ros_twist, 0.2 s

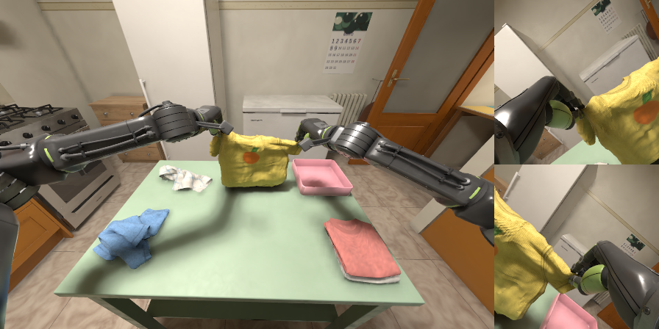R 634 -168 1032, 55 13 -82, 79 21 57, 0, tips 15 37 124, 21 51 126, 2 48 125, -13 47 122, -28 49 109. L 618 106 1074, 55 -11 -83, -82 16 -56, 0, tips 14 -40 124, 22 -52 126, 2 -47 123, -13 -47 122, -28 -49 109. Base. Camera 111 2 1307, 81 2 -58, 2 -100 0

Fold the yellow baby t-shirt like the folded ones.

right_twist: {linear: {x: -0.087, y: -0.003, z: -0.090}, angular: {x: 0.00, y: 0.03, z: 0.04}}
right_gripper: {position: 0.000}
right_thumb: {thumb_x: 0.000, thumb_y: 0.000, thumb_z: 0.000}
right_index: {index_x: 0.000, index_y: 0.000, index_z: 0.000}
right_middle: {middle_x: 0.000, middle_y: 0.000, middle_z: 0.000}
right_ring: {ring_x: 0.000, ring_y: 0.000, ring_z: 0.000}
right_little: {little_x: 0.000, little_y: 0.000, little_z: 0.000}
left_twist: {linear: {x: -0.093, y: -0.005, z: -0.097}, angular: {x: 0.00, y: 0.02, z: -0.07}}
left_gripper: {position: 0.000}
left_thumb: {thumb_x: 0.000, thumb_y: 0.000, thumb_z: 0.000}
left_index: {index_x: 0.000, index_y: 0.000, index_z: 0.000}
left_middle: {middle_x: 0.000, middle_y: 0.000, middle_z: 0.000}
left_ring: {ring_x: 0.000, ring_y: 0.000, ring_z: 0.000}
left_little: {little_x: 0.000, little_y: 0.000, little_z: 0.000}
cmd_vel: {linear: {x: 0.000, y: 0.000}, angular: {z: 0.00}}
